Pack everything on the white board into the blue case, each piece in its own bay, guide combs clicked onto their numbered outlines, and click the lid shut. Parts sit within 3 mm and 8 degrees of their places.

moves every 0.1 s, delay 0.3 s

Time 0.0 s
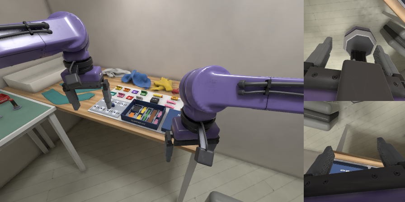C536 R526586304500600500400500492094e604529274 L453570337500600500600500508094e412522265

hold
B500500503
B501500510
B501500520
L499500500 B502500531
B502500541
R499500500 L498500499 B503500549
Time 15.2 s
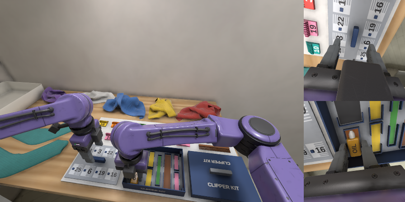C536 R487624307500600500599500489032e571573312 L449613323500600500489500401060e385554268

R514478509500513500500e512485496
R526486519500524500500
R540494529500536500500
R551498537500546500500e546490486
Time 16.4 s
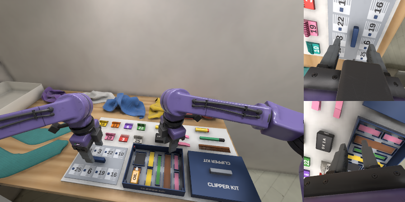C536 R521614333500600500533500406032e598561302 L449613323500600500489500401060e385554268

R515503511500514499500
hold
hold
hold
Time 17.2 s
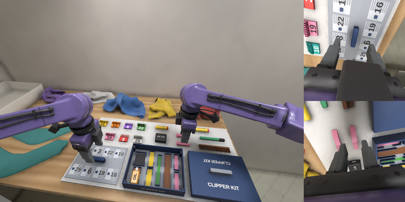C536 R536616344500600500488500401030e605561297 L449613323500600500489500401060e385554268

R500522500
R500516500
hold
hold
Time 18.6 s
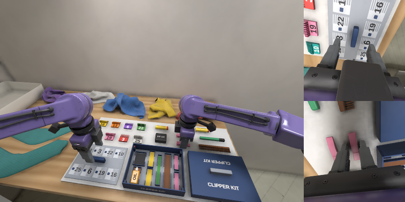C536 R536627344500600500487500401025e606565298 L449613323500600500489500401060e385554268

R500490500
R500480500500500500496
R500468500
R500463498500498500500
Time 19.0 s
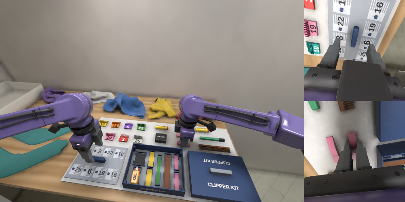C536 R536627344500600500487500401014e606565298 L449613323500600500489500401060e385554268

R499466496500496500500
R497476489499487500500e501493497
R493487479499476500500e504501497
R490495468500463500500e506506497
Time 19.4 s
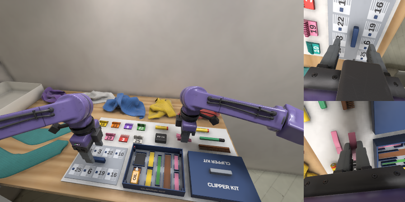C536 R536617344500600501488501401013e606562297 L449613323500600500489500401060e385554268

R487499459500454500500e507509497
R485499454500448500500e506509498
R484500452500445499500e503509500
R484501452500444500500e501509501
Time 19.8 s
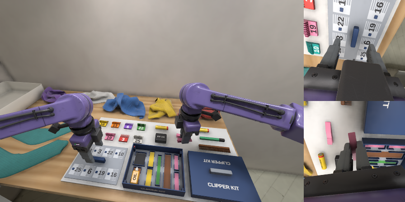C536 R534612336500600500518501402013e607560295 L449613323500600500489500401060e385554268

R484502452499444500500e499509503
R485502454499447500500e498509504
R487502458499451500500e496508505
R490502466500461500500e495508505
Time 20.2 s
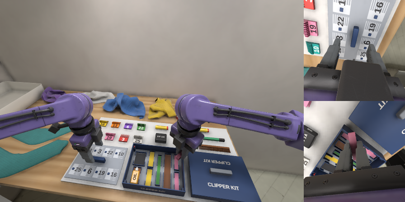C536 R529612320500600501574501432013e609563295 L449613323500600500489500401060e385553268

R493501478500474500500
R496501488500486500500
R498500495
hold
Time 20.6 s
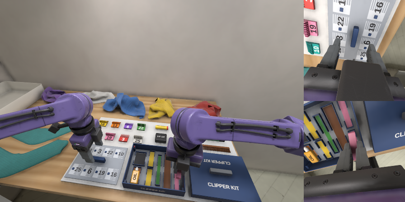C536 R525613306500600501598500480013e608566297 L449613323500600500489500401060e385553268

hold
hold
R500506500502500500500
R500511500504500499500
R500505500506500499500
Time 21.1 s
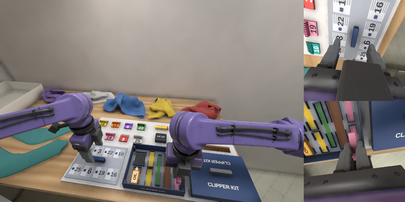C536 R524613304500600500599500488013e607567297 L449613323500600500489500401060e385553268

R500498499506500499500
R500511500505500500500
R500530500
R501534500
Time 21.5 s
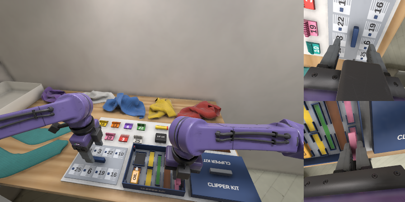C536 R524615304501600505599500488013e607567297 L449613323500600500489500401060e385553268

R501523500e499517502
R500511498e500510501
R499506497499500500500
R499504498495500500500
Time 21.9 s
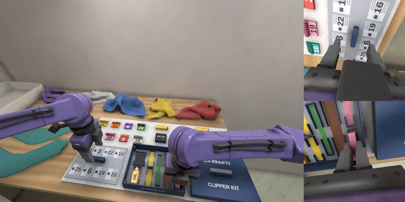C536 R524623304501600508599500488013e607570298 L449613323500600500489500401060e385553268

R500503500492500501500
R500502500492500501500 L500500500
hold
R500500500
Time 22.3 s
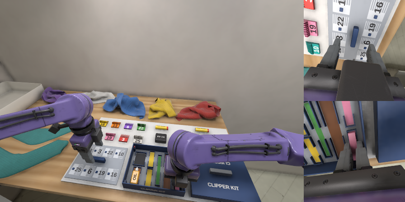C536 R524625304501600505599500489013e607573298 L449613323500600500489500401060e385554268

hold
hold
R500500500500500500510
R500500500500500500504
R500497500
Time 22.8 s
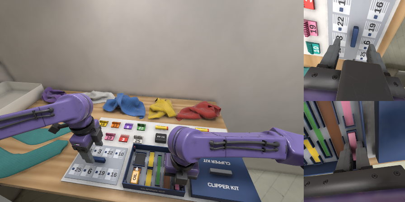C536 R524626304500600500599500489013e607574298 L449613323500600500489500401060e385554268

R500492500
R500484500
R500476500
R502471501500501500500
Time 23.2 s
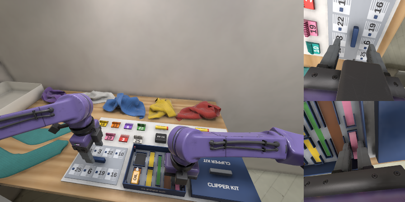C536 R524626304500600500599500489017e607574298 L449613323500600500489500401060e385554268

R505471504500504500500e503485495
R514477513500513500500e510490490
R526487525500524500500e519495483
R540494538500537500500e525500477
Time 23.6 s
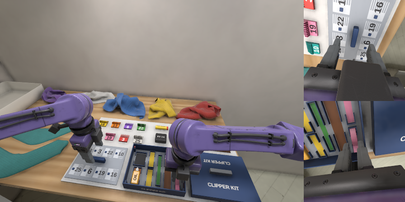C536 R524617304500600500599500488017e607570297 L449613323500600500489500401060e385554268

R550498548500546500500
R556501554500552500500
R558502556500554499500
R559505557500555499500
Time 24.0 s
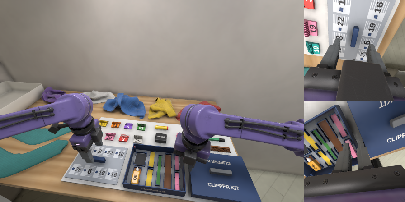C536 R533613313500600500591500459017e613567293 L449613323500600500489500401060e385554268

R560509557500556499500e510504488
R558512554500553499500e506508494
R553513550501549499500
R542511540501539499500
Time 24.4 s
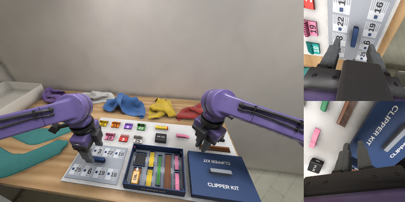C536 R552614332500600499549500413017e620567285 L449613323500600500489500401060e385554268

R528507527501527499500
R516504515501515499500
hold
hold
